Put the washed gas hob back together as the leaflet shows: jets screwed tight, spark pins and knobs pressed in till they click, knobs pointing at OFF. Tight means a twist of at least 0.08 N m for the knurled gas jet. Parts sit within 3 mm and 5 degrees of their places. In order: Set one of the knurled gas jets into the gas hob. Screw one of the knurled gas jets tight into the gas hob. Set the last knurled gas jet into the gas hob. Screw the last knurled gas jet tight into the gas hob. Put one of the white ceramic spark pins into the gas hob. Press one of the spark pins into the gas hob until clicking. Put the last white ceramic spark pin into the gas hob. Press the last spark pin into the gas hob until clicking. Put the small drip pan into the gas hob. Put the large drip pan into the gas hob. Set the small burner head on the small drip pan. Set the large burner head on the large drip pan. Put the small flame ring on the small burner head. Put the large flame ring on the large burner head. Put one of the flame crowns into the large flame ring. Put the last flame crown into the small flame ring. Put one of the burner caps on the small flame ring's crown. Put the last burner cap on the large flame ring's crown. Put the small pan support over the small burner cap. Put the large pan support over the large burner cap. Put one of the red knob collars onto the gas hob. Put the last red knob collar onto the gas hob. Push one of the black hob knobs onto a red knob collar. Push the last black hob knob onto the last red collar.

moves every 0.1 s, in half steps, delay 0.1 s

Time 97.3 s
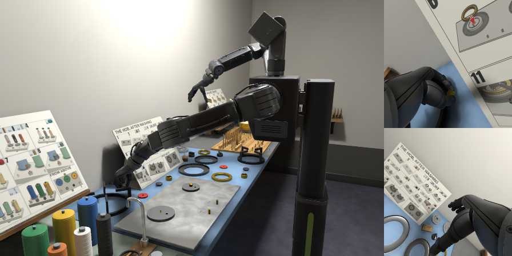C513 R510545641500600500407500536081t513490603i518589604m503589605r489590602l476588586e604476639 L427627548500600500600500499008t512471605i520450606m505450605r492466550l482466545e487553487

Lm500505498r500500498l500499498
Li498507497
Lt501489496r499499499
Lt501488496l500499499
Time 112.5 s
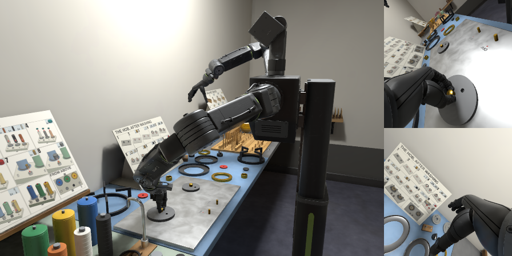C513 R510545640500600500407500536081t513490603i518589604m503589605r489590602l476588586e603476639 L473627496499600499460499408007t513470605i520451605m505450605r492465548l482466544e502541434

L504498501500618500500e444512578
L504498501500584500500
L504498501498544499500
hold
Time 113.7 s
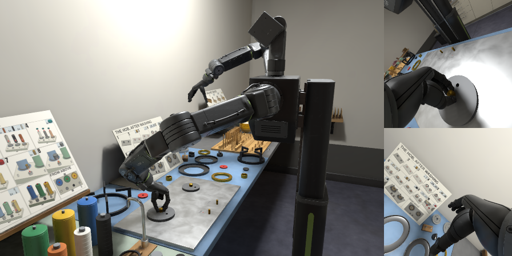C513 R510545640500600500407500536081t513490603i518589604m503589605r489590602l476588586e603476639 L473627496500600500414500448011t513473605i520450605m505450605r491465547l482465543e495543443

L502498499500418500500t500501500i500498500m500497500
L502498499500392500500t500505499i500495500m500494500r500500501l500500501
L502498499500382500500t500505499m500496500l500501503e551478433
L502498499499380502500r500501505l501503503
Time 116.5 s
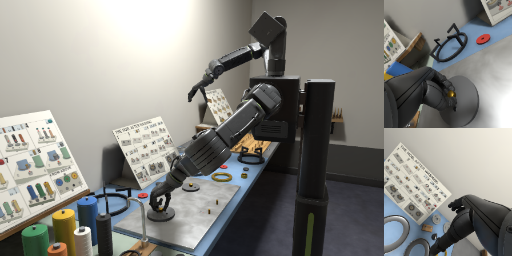C513 R510545641500600500407500536081t513490603i518589604m503589605r489590602l476588586e603476639 L473627496500600500600500491011t513475605i520451606m505451606r492466556l482467550e513551427

L504500499500610500500t501481494i498511496m500506496
L505500497501618498500t502480493m500507496r500500497l501500498
L502498499501606498500t501483494i498511496l501499498e497454489
L502498501502590501500m499509496r500500498
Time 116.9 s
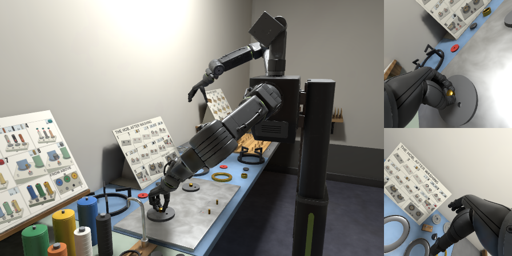C513 R510545640500600500407500536081t513490603i518589604m503589605r489590602l476588586e603476639 L474628496501600499572498431007t513470604i521452606m505450605r492466553l482467548e516543422

L502498501502578501500r500500498l500500498
L501498498502572501500r500500498l500500498
L499498498502570501500
L498498499499568502500i497509496r500500498l500500498
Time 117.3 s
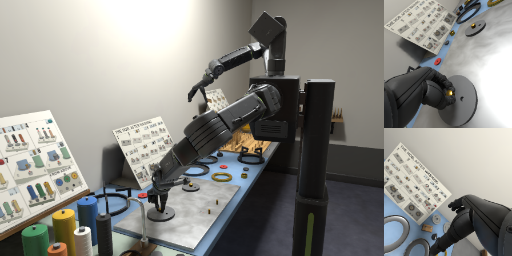C513 R510545641500600500407500536081t513490603i518589604m503589605r489590602l476588586e603476639 L474628496500600499534499406006t513470604i521453605m504450605r492466551l482466545e512539424

L500498500500574500500
L500498500500590500500
L500498500502608499500i497511496r500499498l500499499e459520543
L502498501502618499500
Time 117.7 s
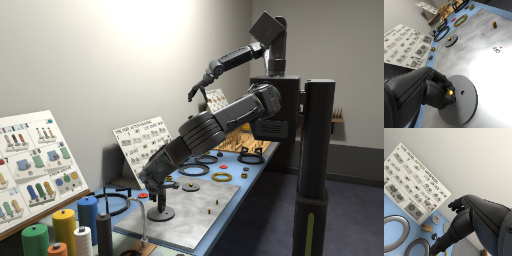C513 R510545641500600500407500536081t513490603i518589604m503589605r489590602l476588586e603476639 L473628496500600499482499402006t514470604i521452606m504451605r492466549l482466544e507541429

L501498502501622498500
L501498502500622500500e442514576
L502498501498610499500
L502498501498572499500
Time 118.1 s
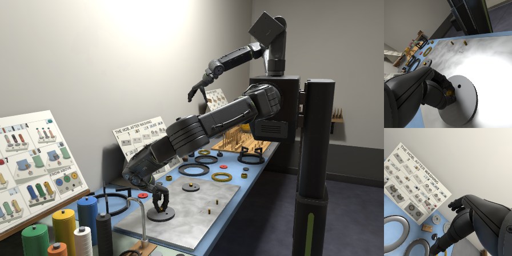C513 R510545640500600500407500536081t513490603i518589604m503589605r489590602l476588586e603476639 L473628496499600501426500433006t514471604i520452606m504451604r492465548l482465543e500544437

L502498501498534499500t499484494m501507497r500499499l500500499
hold
hold
Lt499487495i498509496m500505497r500499500
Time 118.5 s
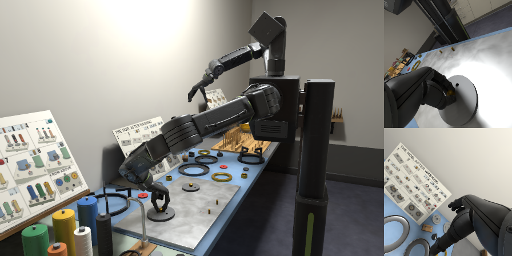C513 R510545640500600500407500536081t513490603i518589604m503589605r489590602l476588586e603476639 L473627496500600501413500451007t513471604i520452606m505451605r492465547l482465543e496544443

Lt499493498i499505498m500503499
Lt500498500i500501500m500501500r499500500
L504498501498498499500t500501500i500499500m500499500r500501500
L502498501500494500500i499498500m500499500
L502498501500480500500t500501500i499498500m500498500
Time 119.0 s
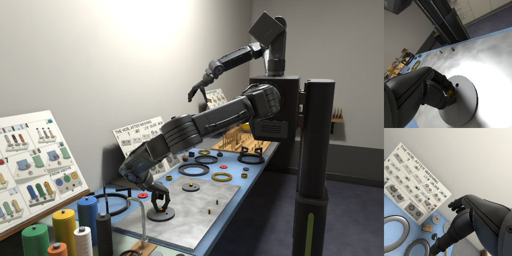C513 R510545641500600500407500536081t513490603i518589604m503589605r489590602l476588586e603476639 L473627496500600500413500451010t513473605i521451606m505450605r492465547l481465543e496544443

L502498499500446500500t500502500i500497500m500497500
L502498499500412500500t500505500i500492500m500494500r500500501l500500501e535486447
L502498499499390502500t500506499i500492499m500496500r500501505l500501502
L502498499501382502500t500503499i499495499m500497500l501502505
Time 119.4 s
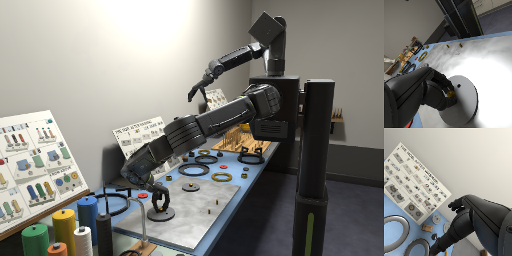C513 R510545641500600500407500536081t513490603i518589604m503589605r489590602l476588586e603476639 L473627496500600499436499423018t513476605i521446606m505445605r492465548l481465543e501543435

L502498499502380501500t499501500i499499500l501501503
L502498499502386501500i500501500r500500502
L502498501502402501500r500500502l500500501e527472468
L502498501501420502500t500499500i500501500
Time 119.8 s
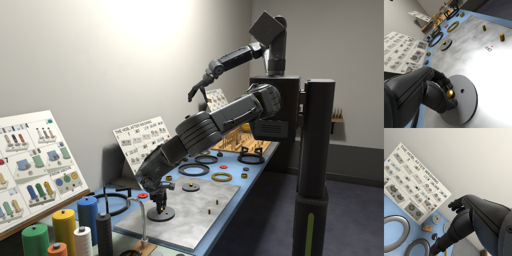C513 R510545640500600500407500536081t513490603i518589604m503589605r489590602l476588586e603476639 L473628495500600498502498400022t512478604i520443605m505444605r492466552l482467547e509539426

L503496503503432503500r500500502l500500501
L505498503504434501500l500500501e526510480
L505498503502430501500r500500502l500500501
L502498499502426501500l500500501e534538482
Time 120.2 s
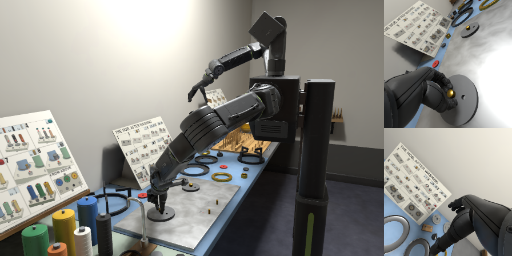C513 R510545641500600500407500536081t513490603i518589604m503589605r489590602l476588586e603476639 L474628496501600499544499410021t512478604i520444605m505444605r492466554l482467548e513539423

L498496499501416502500l500500502
L496498499501402502500
L496498501499388504500
L498498499499380504500
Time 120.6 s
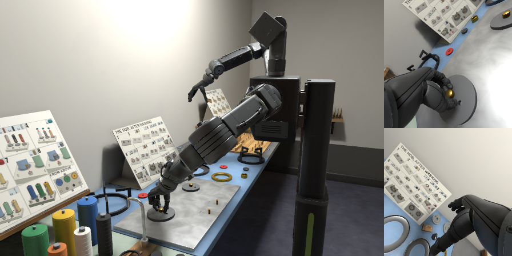C513 R510545640500600500407500536081t513490603i518589604m503589605r489590602l476588586e603476639 L474628496501600500584499446021t513478604i520444605m505444605r492466556l482467550e515546423

L500496500499398504500
L502498499499436502500
hold
L502500499
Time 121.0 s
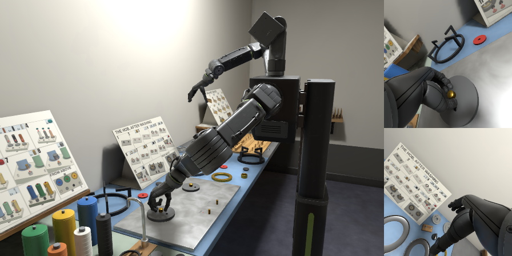C513 R510545641500600500407500536081t513490603i518589604m503589605r489590602l476588586e603476639 L473627496500600500600500497021t513478604i520444605m505444605r492466556l482467550e513552427

Lt500496500i500505500m500505500
hold
Lt500496500i500505500m500505500
Lt500496500i500505500m500505500
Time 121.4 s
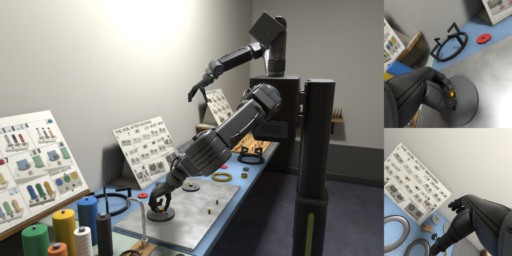C513 R510545640500600500407500536081t513490603i518589604m503589605r489590602l476588586e603476639 L473627496500600500600500498015t513475604i520447605m505447605r492466556l482467550e513552427

Lt500496500i500505500m500505500
Lt500501500i500502500m500505500
L502500501500518500500t501494498i499504498m500502498r500500499
L502500501500558500500t501487495i499507497m500505496r500500497l501500498
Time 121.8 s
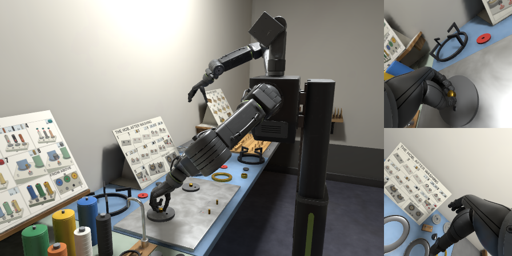C513 R510545641500600500407500536081t513490603i518589604m503589605r489590602l476588586e603476639 L473627496500600500600500498011t512474605i520450606m505451606r492466556l482467550e513552427

L502500499500594500500t502480492i498510496m500508495
L504498499500614500500t502481493m500507497
L504498499502614501500r500500498l500500498
L502498499502600501500t501484494m499508496r500500498e493460494
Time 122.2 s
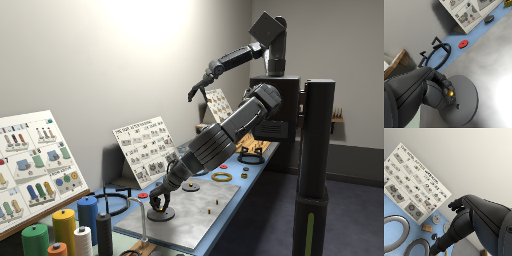C513 R510545640500600500407500536081t513490603i518589604m503589605r489590602l476588586e603476639 L474628496501600498584499445007t513471604i520451605m505451605r492466553l483467548e516545422

L502498501502584501500m499509496r500500498l500500498
L502498501502574501500r500500498l501499498
L500498500500570500500
L499498498500568500500r500500498l500500498
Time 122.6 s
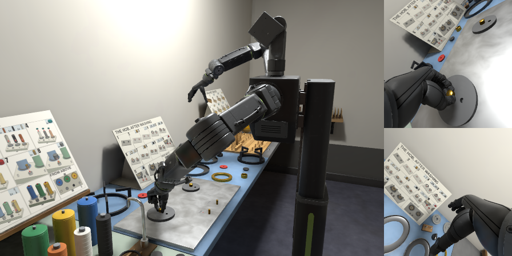C513 R510545641500600500407500536081t513490603i518589604m503589605r489590602l476588586e603476639 L474628496500600499549499413007t513471604i520451605m504451605r492466551l482467546e514540423

L500498500500570500500
L502498501500582500500
L502498501502598501500r499499499l500499499e463518538
L502498501502612499500
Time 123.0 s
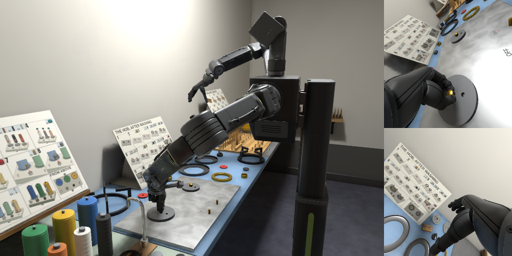C513 R510545641500600500407500536081t513490603i518589604m503589605r489590602l476588586e603476639 L473628496500600499500499400007t514471604i520451605m504452605r492466549l482467544e508541427

L502498501501620498500
L504498501501622498500
L504498501498622499500t499484494r500499499l500499499e441514579
L502498501498596499500
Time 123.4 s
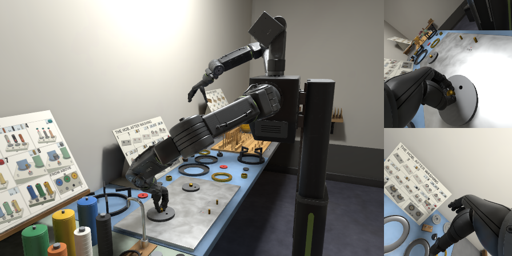C513 R510545641500600500407500536081t513490603i518589604m503589605r489590602l476588586e603476639 L473628496500600501434500425007t514471604i520451605m504452605r491465548l482465543e499545438

L502498501498556499500
hold
hold
hold
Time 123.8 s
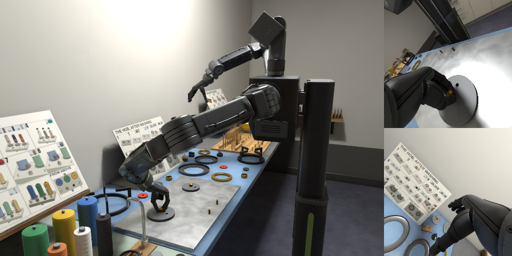C513 R510545640500600500407500536081t513490603i518589604m503589605r489590602l476588586e603476639 L473628496500600500413500451007t514471604i520451605m504452604r492465547l482465543e496545444

Lt499485495m500507497
Lt499493498i499504499m500503499
L502498499499498502500t500500499i500499500m500499500
L502498499499494502500t500501500
L502498499500486500500t500501500i500498500m500498500
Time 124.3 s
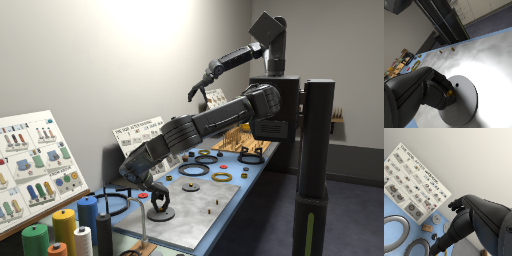C513 R510545641500600500407500536081t513490603i518589604m503589605r489590602l476588586e603476639 L473628496500600500413500451008t513472604i520451605m504452605r492465547l482465543e496545443

L502498501500454500500t500502500i500498500m500498500
L502498501500418500500t500503500i500497500m500496500
L502498499500392500500t500505500i500495500m500494500r500501503l500501501e544484437
L503498497502382501500t499503500m501495500l501502504
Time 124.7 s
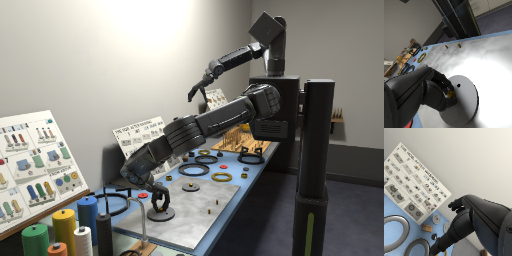C513 R510545641500600500407500536081t513490603i518589604m503589605r489590602l476588586e603476639 L473628496500600499433499425015t513475604i520447605m504448605r492465547l482465543e501544436

L502498499501380502500r500502504l500501503
L502500499501382502500r500501505l500501505
L502498501502400501500
L502496501504418501500e518474478
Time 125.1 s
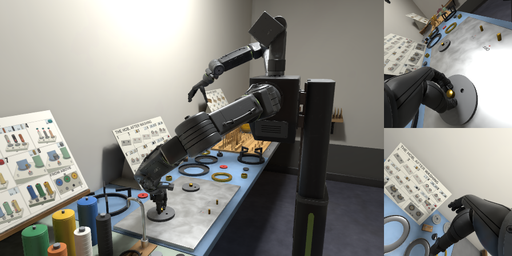C513 R510545640500600500407500536081t513490603i518589604m503589605r489590602l476588586e603476639 L473628495500600498500498400021t513478604i520444605m505444605r492467553l482467547e509540426

L504496501502430501500r500500502l501500502
L505498503502434501500e519500484
L505498503502432501500
L502498501501426502500e536540481
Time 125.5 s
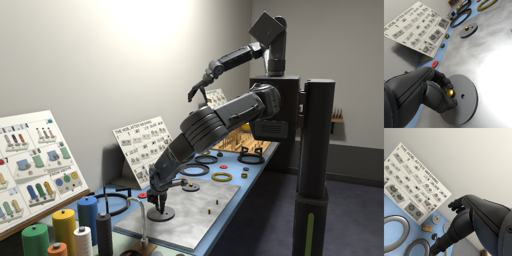C513 R510545641500600500407500536081t513490603i518589604m503589605r489590602l476588586e603476639 L474628496501600499542498409021t513478604i520444605m505444605r492467555l482467550e512539424

L500498500501418502500
L499498498501404502500
L496496499501390504500
L496496501501382504500
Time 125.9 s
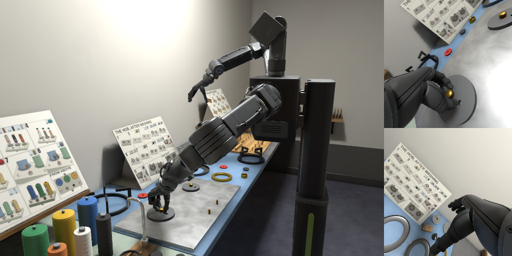C513 R510545640500600500407500536081t513490603i518589604m503589605r489590602l476588586e603476639 L474628496502600500582498443021t513478604i520444605m505444605r492467555l482467550e516546423

L498496501499392504500
L502498501499428502500
hold
hold
